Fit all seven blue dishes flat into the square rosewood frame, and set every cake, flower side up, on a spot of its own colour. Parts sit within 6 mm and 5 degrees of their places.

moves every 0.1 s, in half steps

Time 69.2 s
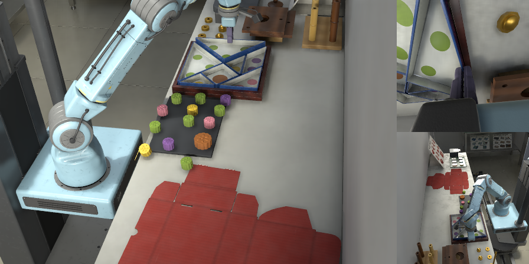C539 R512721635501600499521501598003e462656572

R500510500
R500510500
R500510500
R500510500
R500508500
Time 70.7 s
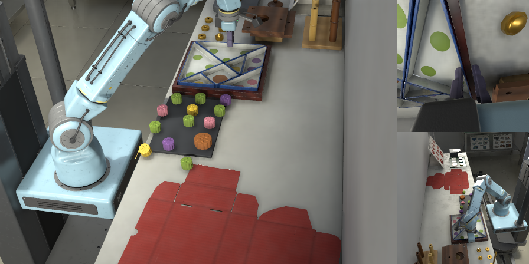C539 R512723635502600499521501598016e462657572

R496448487500504500500
R494440477500510500500
R488452445500522500500
R480480414501532502500
R473492391501540502500
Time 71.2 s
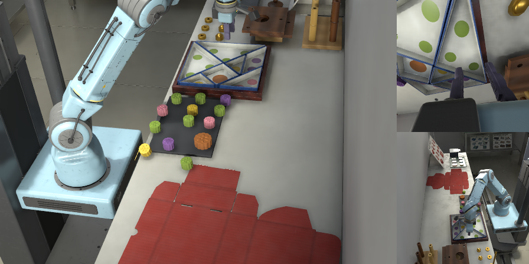C539 R509712623501600499536501593038e454648564

R470498383500544500500
R470500382500546500500
R471500381500546500500
R472498383500544500500
R470498383501544502500
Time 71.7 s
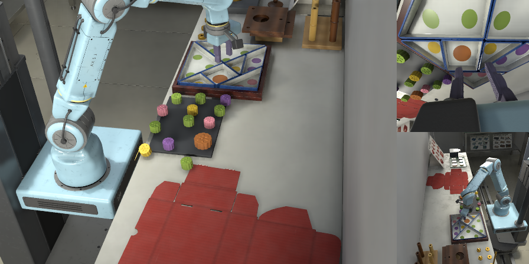C539 R501712590501600499572500569038e434636550

R470500382501546502500
R471500379500546500500
R471500381500544500500
R471500381500544500500
R471500385498542501500
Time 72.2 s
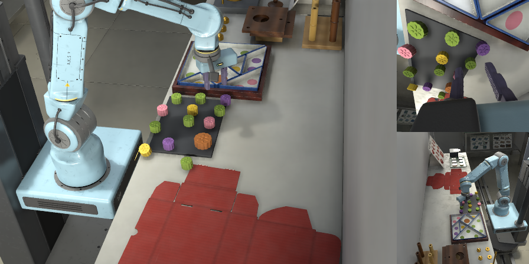C539 R493712557500600500595500532038e418631546

R473504393498540501500
R478520415500532500500
R486536444500522500500
R495534472500512500500
R499524490
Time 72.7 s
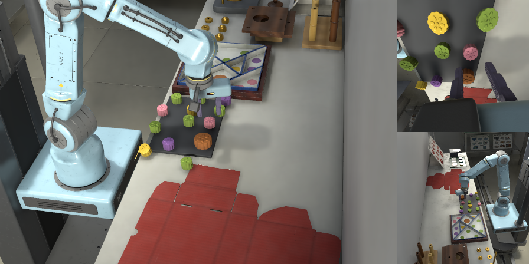C539 R488718537500600500600500506038e415631543

R499514498
hold
hold
hold
hold
R501508508498500501500
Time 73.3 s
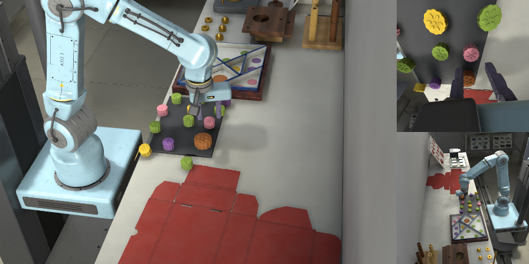C539 R488719537500600500600500506038e416631543

R499518517498502501500
R499530517
R500534513
R504524507
R507512502
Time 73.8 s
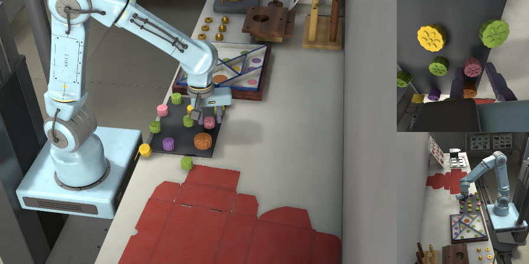C539 R489726540500600499600500505038e420632542

R506506500
hold
hold
R500500500500502500490
hold
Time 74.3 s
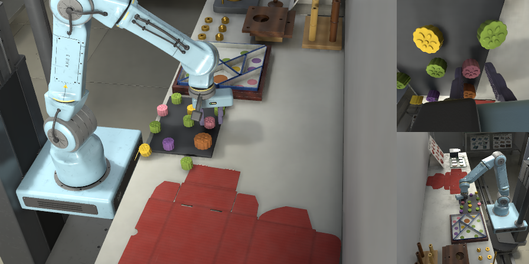C539 R489727540500600499600500505035e421632542

hold
hold
hold
hold
R499486498
R500468500
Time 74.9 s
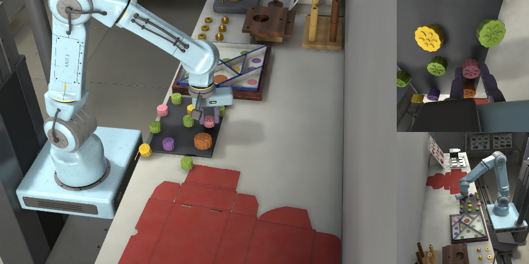C539 R489725540500600499600500504028e420632542

R505446509
R514438523
R529452549
R544474576501498502500
R552494594
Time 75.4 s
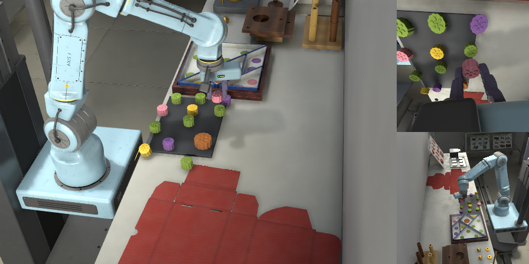C539 R497713553499600499600501505028e420632544

R556500601
R556500601
R553502592501500497500
R543510574
R530518553
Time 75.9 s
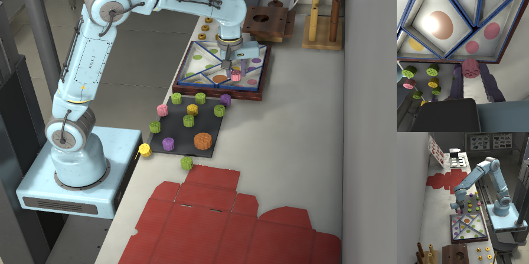C539 R510714578500600499600500505028e438638548

R516520529
R506518511
R501512502
R500506500
hold
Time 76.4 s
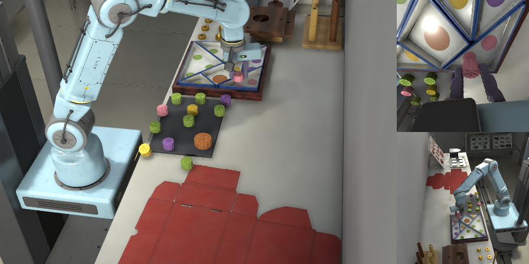C539 R511718580500600499600500505028e442640549

hold
R500500500
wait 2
R502512499501500502500
R501524497
R501530497
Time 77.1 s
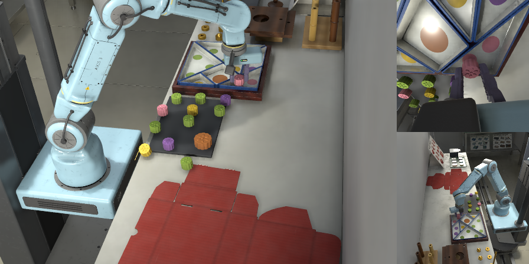C539 R512721580499600500600501505028e443640549

R500528500
R500520500
R500508500500500500505
hold
hold
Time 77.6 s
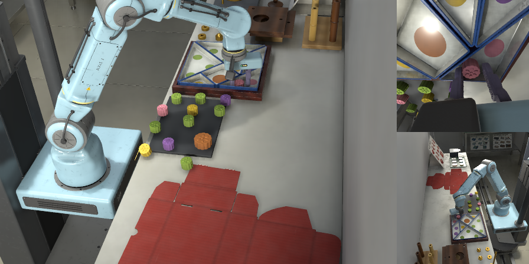C539 R512725580499600500600501505033e445641548

hold
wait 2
R497486499
R495470497500500500505
R492454490500502500500
R486446477500504500500
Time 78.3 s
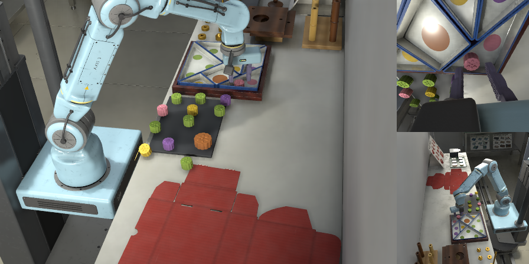C539 R511720579500600500600500505038e441639548

R471460449500508500500
R455484422500514500500
R448498406500516500500
R447500408500516500500
R456512424500514500500
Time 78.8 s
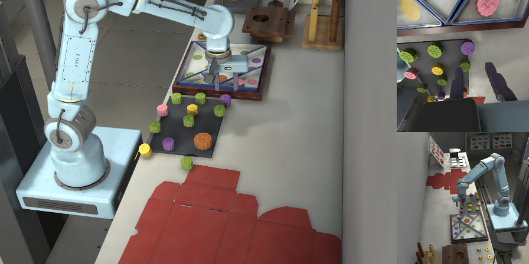C539 R499714558500600500600500492038e425633545

R467524445498510501500
R484526471
R494520489500502500500
R499512498
R500506500
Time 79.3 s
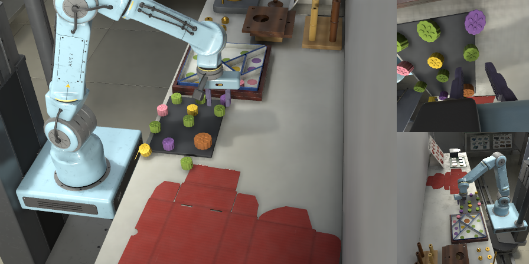C539 R495719551500600500599500488038e422633544

hold
hold
hold
R501510508500502500500
R501520516498504501500
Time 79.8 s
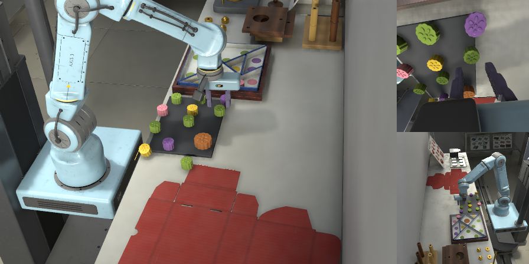C539 R495721552500600500599500487038e423633544

R504528518498504501500
R504532513
R504526507500502500500
R506514500
R506504498
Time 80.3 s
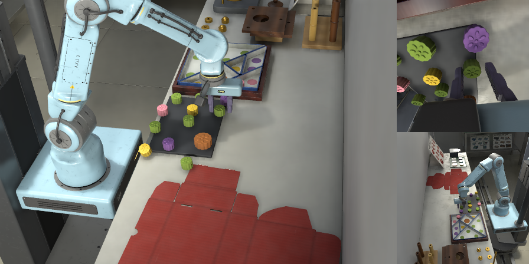C539 R496727554500600499599500485038e428634544

hold
R500500500
R500500500500500500489
hold
hold
hold
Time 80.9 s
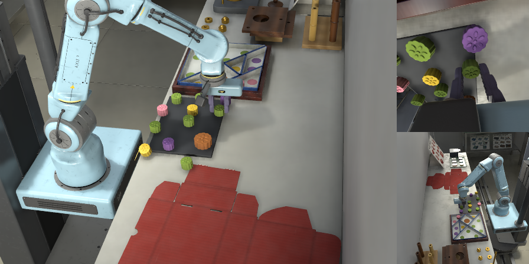C539 R496727554500600499599500485028e428634543

hold
hold
R500488500
R500470500
R499450509
R499436521
